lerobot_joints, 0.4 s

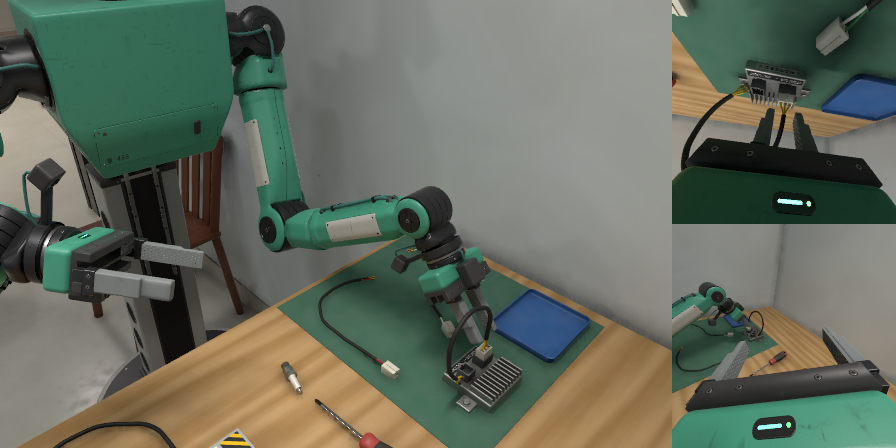R joints 21 30 -9 124 -114 53 -37, 599 -159 1157, 65 74 -15, 74 -57 36, 110. L joints 27 -10 8 95 -10 -79 -5, 734 251 931, 65 5 -76, -8 100 0, 28. Torso joints 707. Camera 1061 -300 1499, -67 52 -53, 62 79 0
{"right_j1.pos": 20.7, "right_j2.pos": 30.2, "right_j3.pos": -8.6, "right_j4.pos": 123.6, "right_j5.pos": -114.0, "right_j6.pos": 53.4, "right_j7.pos": -37.3, "right_grip.pos": 100, "left_j1.pos": 27.1, "left_j2.pos": -9.6, "left_j3.pos": 8.4, "left_j4.pos": 94.6, "left_j5.pos": -10.3, "left_j6.pos": -79.2, "left_j7.pos": -4.8, "left_grip.pos": 26, "t1.pos": 707.4}

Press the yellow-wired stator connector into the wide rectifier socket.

{"right_j1.pos": 20.5, "right_j2.pos": 30.2, "right_j3.pos": -8.6, "right_j4.pos": 123.6, "right_j5.pos": -114.0, "right_j6.pos": 53.4, "right_j7.pos": -37.4, "right_grip.pos": 100, "left_j1.pos": 25.7, "left_j2.pos": -9.2, "left_j3.pos": 5.5, "left_j4.pos": 108.1, "left_j5.pos": -10.3, "left_j6.pos": -91.9, "left_j7.pos": -4.3, "left_grip.pos": 46, "t1.pos": 708.4}
